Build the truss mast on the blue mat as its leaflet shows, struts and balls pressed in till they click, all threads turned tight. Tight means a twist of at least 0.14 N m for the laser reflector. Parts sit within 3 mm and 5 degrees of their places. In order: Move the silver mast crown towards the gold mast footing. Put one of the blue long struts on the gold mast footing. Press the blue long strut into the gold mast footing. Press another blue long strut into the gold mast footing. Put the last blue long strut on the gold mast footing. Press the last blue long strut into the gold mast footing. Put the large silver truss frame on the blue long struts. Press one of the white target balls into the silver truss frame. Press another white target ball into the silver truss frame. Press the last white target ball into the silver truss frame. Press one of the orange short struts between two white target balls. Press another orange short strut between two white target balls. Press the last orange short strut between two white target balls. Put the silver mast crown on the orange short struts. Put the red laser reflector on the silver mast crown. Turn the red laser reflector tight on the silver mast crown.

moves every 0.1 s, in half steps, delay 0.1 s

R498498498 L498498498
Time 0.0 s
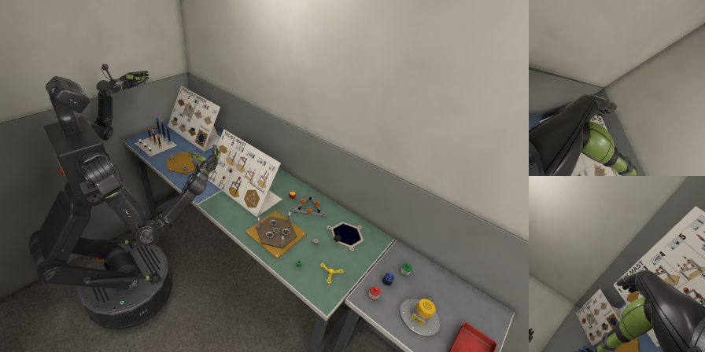C538 R439707554452497588588496548096t515488623i521606624m504606625r487607622l472604602e388758473 L346667675597495524524490403096t515512623i521394624m504394625r487393622l472396602e280739644

hold
Li501500500r500511501l500502501
Li502500500m501500500r500542494l502524507
Li502500500m502500500r502563467l506554496
Lr503551448l507561468
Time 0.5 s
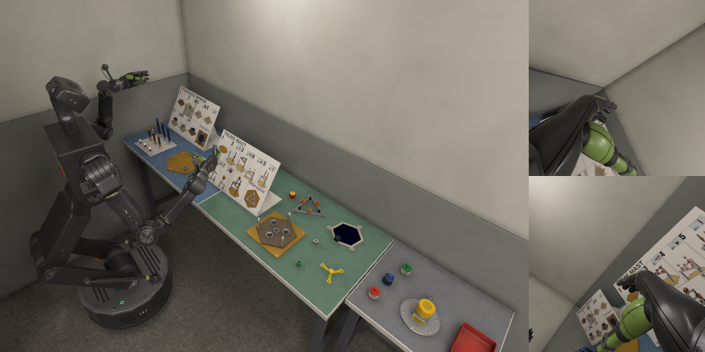C538 R439707554452497588588496548096t515488623i521606624m504606625r487607622l472604602e388758473 L346667675597495524524490403096t515512623i523395624m505394625r488450602l476438605e280739644

Lr502523457l505538455
Ll501511465
Ll500500486
Lr500500498l500498495
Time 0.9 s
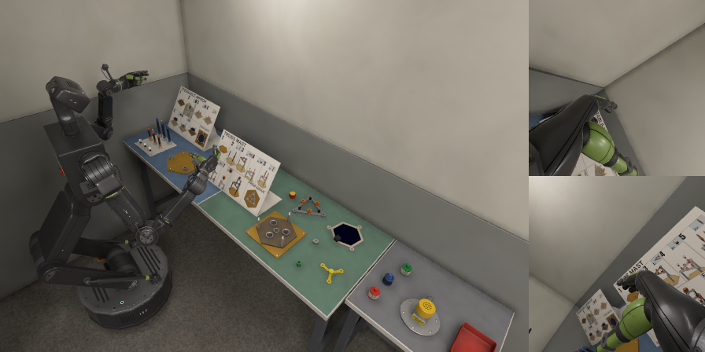C538 R439707554452497588588496548096t515488623i521606624m504606625r487607622l472604602e388758473 L346667675597495524524490403096t515512623i523394624m506394625r490461570l478462563e280739644

R498492500 L498492500r500500498l500499497
R498478500e502482500 L498478498r500500498e500480500
R498462498e500464500 L498462498r500500498l501500499e500464500
R498450498e502454500 L498450498l501500499e500454500
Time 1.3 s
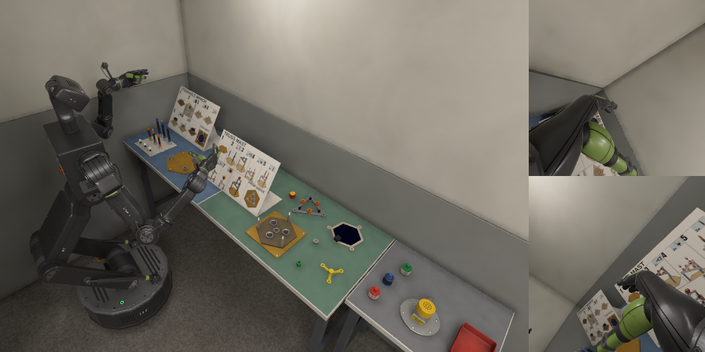C538 R439701554452497588588496548096t515488623i521606624m504606625r487607622l472604602e389754473 L346662675597495524524490403096t515512623i523394624m506394625r490461568l479461560e280734645

R498450498e502454500 L498450498e502454502
R498454498e500456500 L498456498r500499499e500458500
R498468498e494464499 L498468498e495470494
Lr500499499
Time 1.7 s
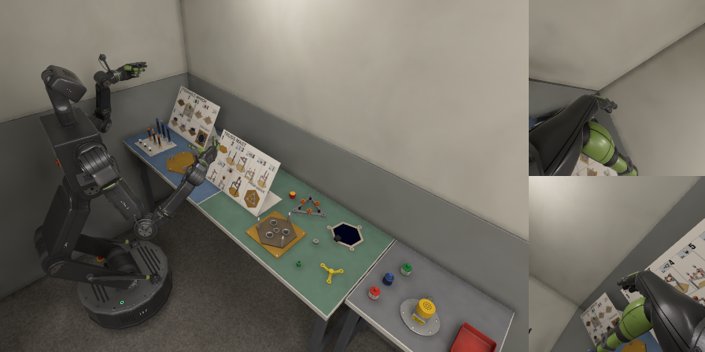C538 R439693554452498588588496548096t515488623i521606624m504606625r487607622l472604602e389745473 L346654675597495524524490403096t515512623i523394624m506394625r490460567l479461560e280725645

hold
hold
hold
hold
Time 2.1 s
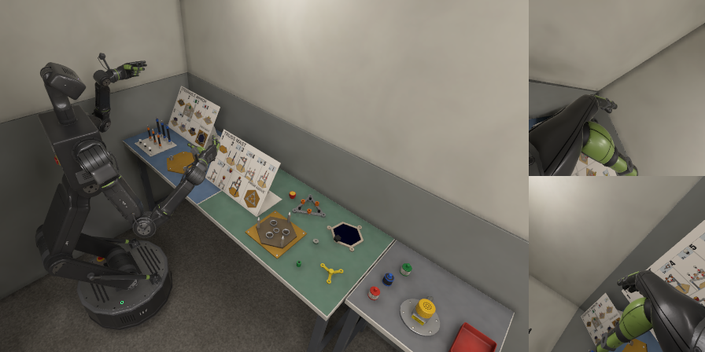C538 R439693554452497588588496548096t515488623i521606624m504606625r487607622l472604602e388745473 L346654675597495524524490403096t515512623i523394624m506394625r490460566l479461560e279725644

B501499500
B504493499
B510483497
B517471495
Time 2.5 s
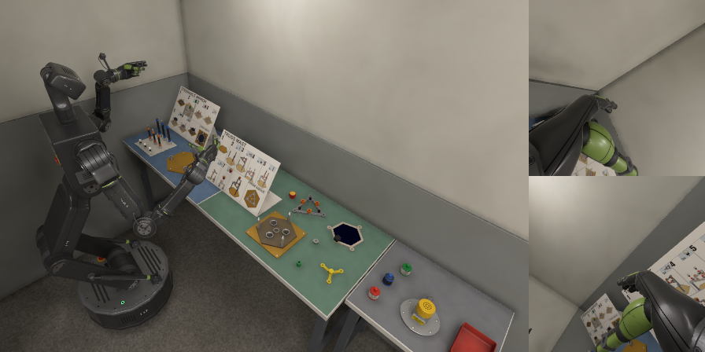C538 R441692553452498588588496548096t515488623i521606624m504606625r487607622l472604602e392745471 L348654674597495524523489403096t515512623i523394624m506394625r490460566l479461560e283725643

B524460493
B529452492
B531448492
B532446492
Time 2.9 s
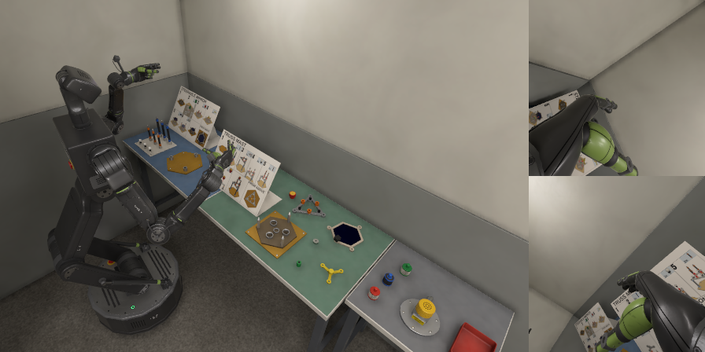C538 R465693541454497589589496546096t515488623i521606624m504606625r487607622l472604602e411745461 L375654664598495522521490403096t515512623i523394624m506394625r490460566l479461560e307725636

B531447491
B529451492
R494496499 B525458493
B520466494
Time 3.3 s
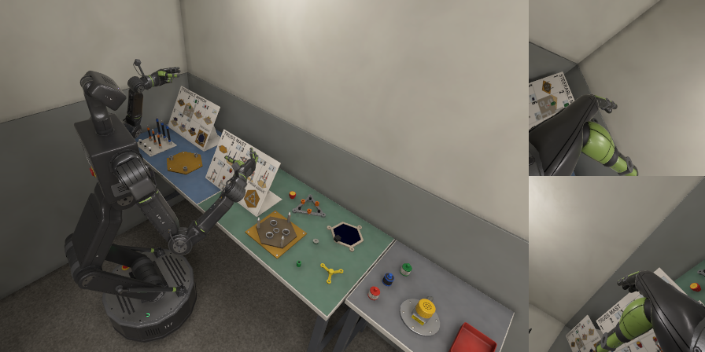C538 R488693528456497590590496544096t515488623i521606624m504606625r487607622l472604602e432745450 L401654653598496519519490402096t515512623i523394624m506394625r490460566l479461560e332725627

B514476496
B507488498
hold
hold
